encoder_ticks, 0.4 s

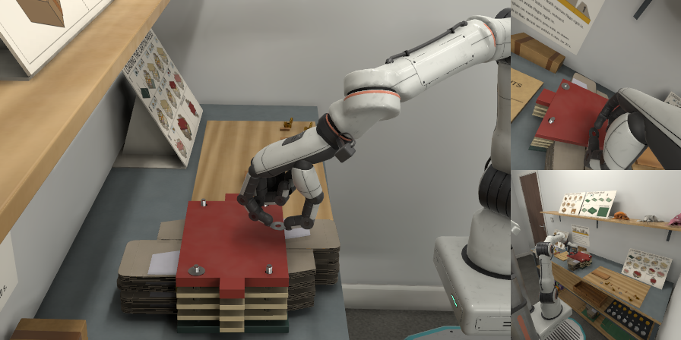R joints -40 6 93 -58 73 49, 581 289 146, 4 -2 -100, 95 -30 4, 9, tips 24 44 155, 25 84 157, 9 63 94, -14 59 84, -30 58 76. Torso joints 273. Base. Camera 622 1372 759, 0 -91 -42, -100 0 1
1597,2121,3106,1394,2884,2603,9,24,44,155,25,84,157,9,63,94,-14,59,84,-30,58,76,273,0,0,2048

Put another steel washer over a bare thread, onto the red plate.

1557,2199,3022,1418,2859,2575,0,25,48,153,26,81,155,9,63,94,-14,59,84,-30,57,77,273,0,0,2048
